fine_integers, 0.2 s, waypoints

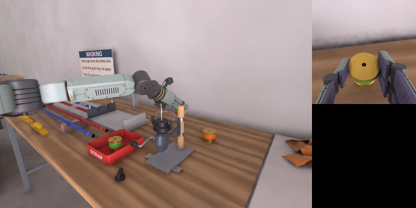R 1028 -52 70, 79 -23 -57, -28 -96 0, 44. Camera 345 -373 309, 80 53 -28, 54 -84 -3
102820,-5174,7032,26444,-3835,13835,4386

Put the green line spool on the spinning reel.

98378,-6553,10432,26247,-4276,13733,3811
